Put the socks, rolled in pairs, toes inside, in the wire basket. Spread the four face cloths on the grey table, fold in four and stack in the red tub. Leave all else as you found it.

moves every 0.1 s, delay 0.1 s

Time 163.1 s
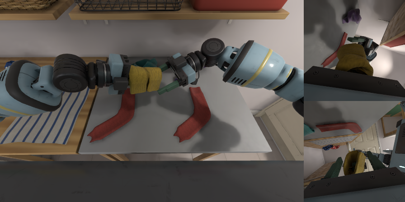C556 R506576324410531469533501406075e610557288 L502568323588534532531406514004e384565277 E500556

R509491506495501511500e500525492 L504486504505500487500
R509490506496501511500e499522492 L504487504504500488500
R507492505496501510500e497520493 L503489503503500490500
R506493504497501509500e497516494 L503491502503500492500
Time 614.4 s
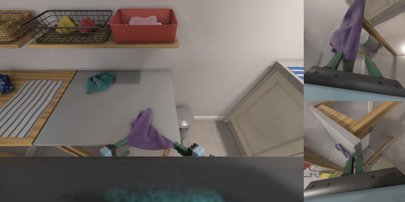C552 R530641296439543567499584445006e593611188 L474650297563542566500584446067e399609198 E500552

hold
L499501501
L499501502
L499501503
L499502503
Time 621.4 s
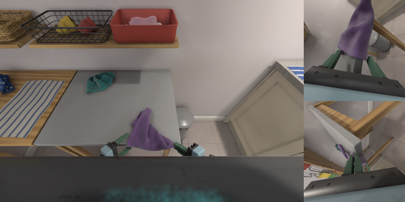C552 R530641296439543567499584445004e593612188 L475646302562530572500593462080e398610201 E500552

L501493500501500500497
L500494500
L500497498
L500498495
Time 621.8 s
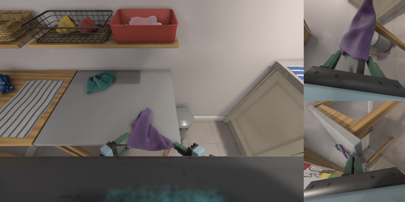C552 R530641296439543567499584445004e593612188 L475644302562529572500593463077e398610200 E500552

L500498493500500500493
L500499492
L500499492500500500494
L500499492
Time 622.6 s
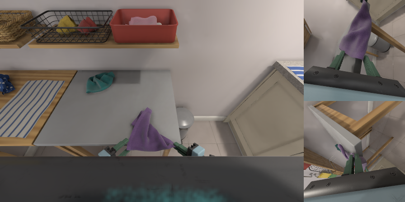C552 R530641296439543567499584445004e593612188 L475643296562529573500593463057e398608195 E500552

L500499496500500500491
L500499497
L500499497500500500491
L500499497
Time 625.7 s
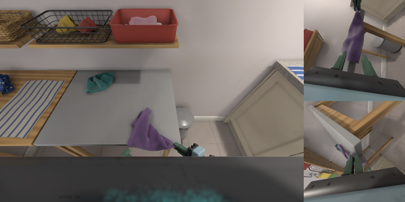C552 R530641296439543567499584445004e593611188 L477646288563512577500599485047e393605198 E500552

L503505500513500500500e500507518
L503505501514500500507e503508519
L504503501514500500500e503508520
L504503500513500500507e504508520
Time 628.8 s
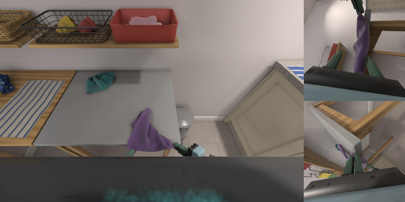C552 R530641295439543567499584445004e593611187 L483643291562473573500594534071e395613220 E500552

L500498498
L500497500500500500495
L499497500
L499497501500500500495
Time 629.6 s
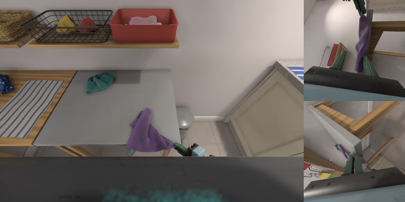C552 R530641295439543567499584445004e593611187 L482641291563474573500594534051e393611219 E500552

L497496502496500500500
L498497502497500500500
hold
L499500501
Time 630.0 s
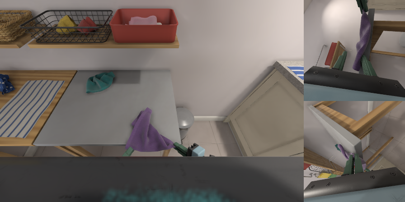C552 R530641295439543567499584445004e593611187 L481639292563477574501596528045e390610218 E500552

hold
hold
L500500499501500500500
L499500499503500500500
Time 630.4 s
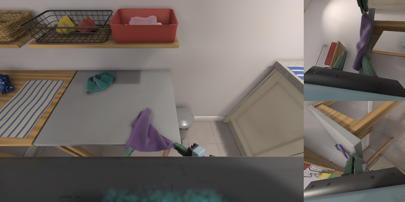C552 R530641295439543567499584445004e593611187 L481639292563477574501596528045e390609218 E500552

L499500499506500500500
L498500499509500500500
L498500498510499500500
L498500498510499500500
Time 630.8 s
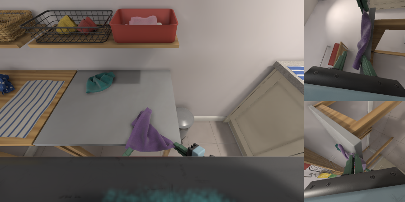C552 R530641295439543567499584445004e593611187 L480639291563471572501593537045e391610220 E500552

L497499498510500500500
L497499499510500500497e502502513
L498499499510500500500
L498498499510500500500e503502513
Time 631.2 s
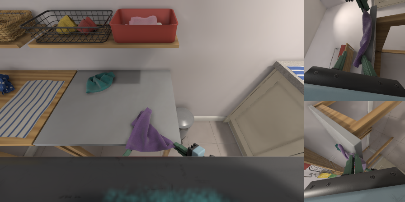C552 R530641295439543567499584445004e593611187 L479639291562460567501586551044e393612224 E500552

L497498499510500500500
L497499500510500500500e503502512
L498500499507500500500
L499499499505500500500e501500508
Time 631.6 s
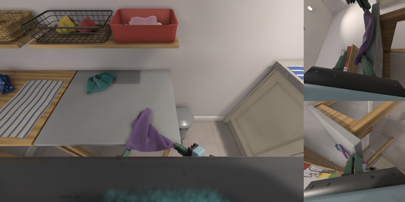C552 R530641295439543567499584445004e593611187 L478638290562450560501577563042e395613229 E500552

L499499500e500499506
Le500499503
hold
hold
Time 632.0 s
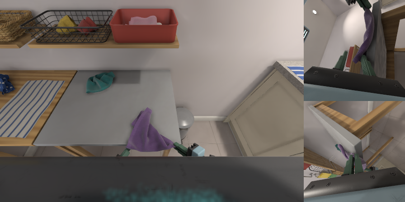C552 R530641296439543567499584445004e593612188 L477638290562447558501575567042e395613231 E500552

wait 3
R501498503
R501495508 L500500499500500500503
R502491513499500500500
R503488517498500500500 L499500500
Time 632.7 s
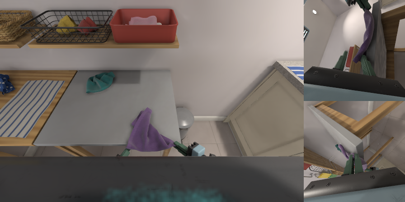C552 R530640297439543567499584445004e593612189 L477638290562447558501575567044e395613231 E500552

R503485521 L499500500499500500500
R502484523498500499500 L499500500
R502483524e498511528 L499500499
R502482523498500500500 L498500499499500500504
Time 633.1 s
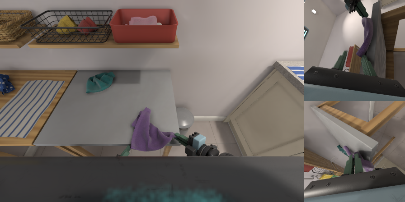C552 R531634306439545565499582443004e590617197 L477638290562448559501575566045e395613231 E500552

R501481520498500500500 L498499499
R500480519498500500500 L498499499499500500500
R499480518498501500500 L498500499
R499479517498501499500 L498500499499500500500
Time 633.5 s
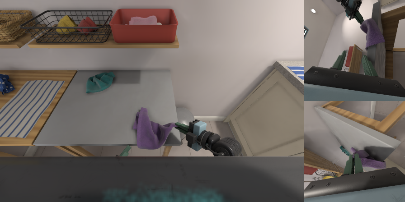C552 R532625315439547564500580441004e590621209 L476638290562449559501576565049e394612230 E500552

R499478517498501499500 L498499499498500500500
R498476517497501499500 L498499499498500500504
R497475517497501499500e496502536 L498499498
R496474517498501500500e496500537 L498500498499500500500
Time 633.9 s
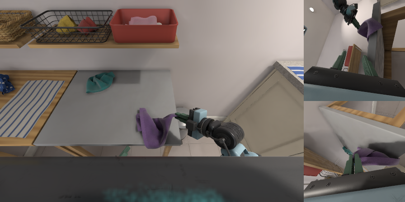C552 R531615323441550563500578438004e586623223 L475638289562450560501578563052e392611230 E500552

R496474516498501500500e495498537 L498500498
R496473515497501499500 L498499498498500500500
R496472515 L497499499
R497474514498500500500 L497500499498500500504
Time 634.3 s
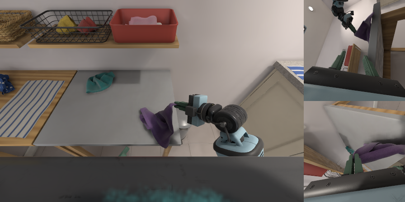C552 R530604330443553562500576435004e584622239 L474637288562451561501579562053e391610229 E500552

R497475512498500500500 L497500498
R497474511498501500500 L498499498499500500500
R497473510 L498499499499500500500
R497472510499501499500 L497499499498500500500
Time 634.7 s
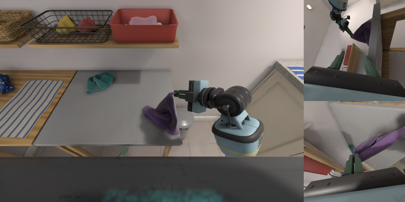C552 R528592336443555561499574433004e582619254 L473637287562453562501580560057e390609228 E500552

R497471510 L497499498498500500500
R497469510 L498500498499500500504
R497467509499500499500e506476534 L498500498499500500500
R497466509499501499500e516470535 L497499498498500500503
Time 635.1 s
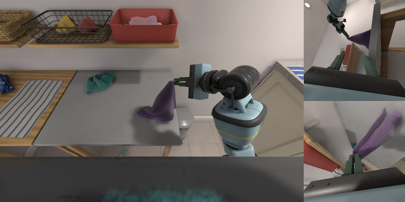C552 R527579340444556561499574432004e579612268 L472637287562454564501582558059e388608227 E500552

R497467509e514470533
R496467509e514468531 L498500499499500500500
R496466508499500500500e517464529 L498500499499500500500
R497466508e510465526 L498499499499500500500
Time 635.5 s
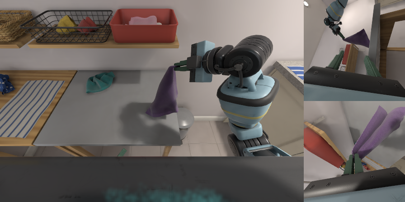C552 R526564344446557562499573432004e585599283 L471637286562456565501583556062e387607226 E500552

R498469508e504469522 L498500498498500500500
R497470507500500499500e506468520 L498500499499500500504
R497471506500501499500e503469518 L498499499499500500500
R498474506e498474514
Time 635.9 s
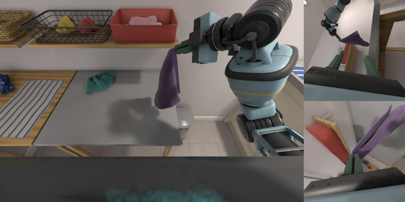C552 R525550347447558561500573431004e589584294 L470637286562457566501584554065e386607226 E500552

R498477505499500500500e500476511 L499500499
R498478505e505475510 L499500499
R498482504e503480507 L499500499499500500500
R499486503 L499500499499500500504
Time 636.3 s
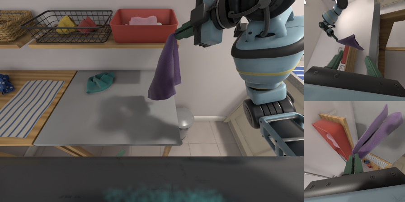C552 R524539350447559561500572431004e590572299 L470637285562458566501584554066e385606226 E500552

R499490502
R499495501
R500497500
hold
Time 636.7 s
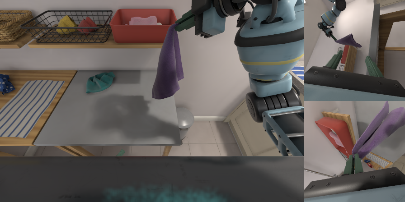C552 R523534351447559561499572431004e589568301 L469637285562458566500585553070e385606225 E500552

hold
hold
hold
hold
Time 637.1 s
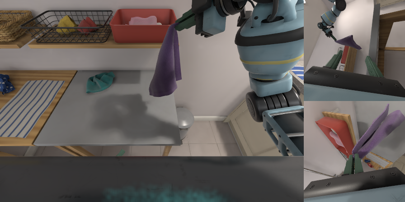C552 R523534351447559561499572431004e589568301 L469637285562458566501585553070e385606225 E500552

hold
hold
hold
hold
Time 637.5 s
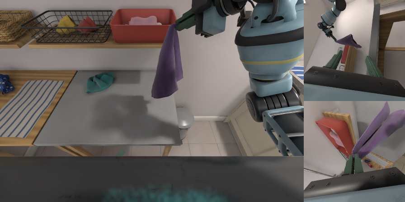C552 R523534351447559561499572431004e589568301 L469637285562458566501585553070e385606225 E500552

hold
hold
hold
hold
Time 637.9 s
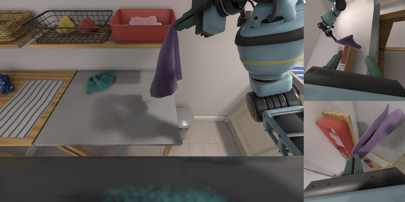C552 R523534351447559561499572431004e589568301 L469637285562458566501585553070e385606225 E500552

hold
hold
hold
hold
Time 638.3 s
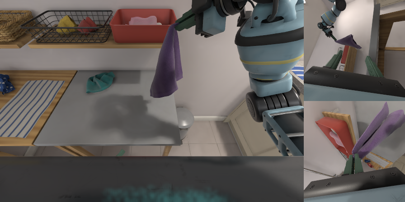C552 R523534351447559561499572431004e589568301 L469637285562458566501585553070e385606225 E500552

hold
hold
hold
hold
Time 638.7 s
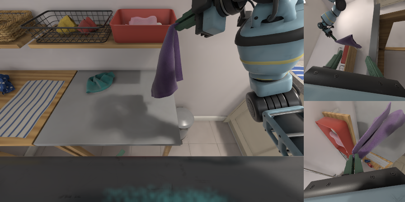C552 R523534351447559561499572431004e589568301 L469637285562458566501585553070e385606225 E500552

hold
hold
hold
hold
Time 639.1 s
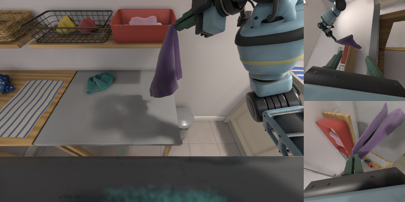C552 R523534351447559561499572431004e589568301 L469637285562458566500585553070e385606225 E500552

hold
hold
hold
hold
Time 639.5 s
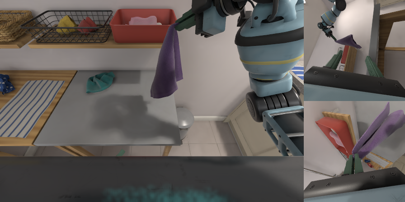C552 R523534351447559561499572431004e589568301 L469637285562458566500585553070e385606225 E500552

hold
hold
hold
hold
